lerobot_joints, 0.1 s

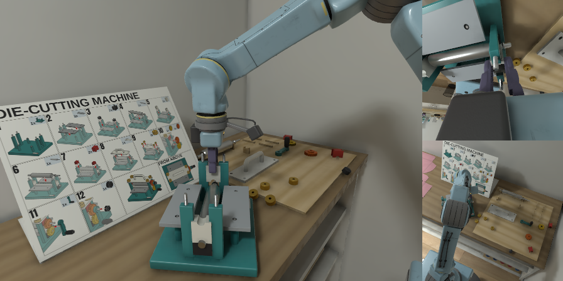R joints 14 30 37 98 -39 69 -23, 550 102 114, 0 0 -100, 56 -83 0, 19. Torso joints 453. Base. Camera 227 464 336, 64 -70 -32, -75 -66 -3
{"j1.pos": 14.0, "j2.pos": 29.5, "j3.pos": 36.8, "j4.pos": 98.3, "j5.pos": -39.3, "j6.pos": 69.1, "j7.pos": -23.2, "grip.pos": 26, "t1.pos": 453.3, "forward.pos": 0.0, "left.pos": 0.0, "turn_left.pos": 0.0}

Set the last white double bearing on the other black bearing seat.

{"j1.pos": 13.9, "j2.pos": 29.9, "j3.pos": 36.6, "j4.pos": 98.8, "j5.pos": -39.3, "j6.pos": 68.2, "j7.pos": -22.7, "grip.pos": 18, "t1.pos": 453.3, "forward.pos": 0.0, "left.pos": 0.2, "turn_left.pos": 0.0}
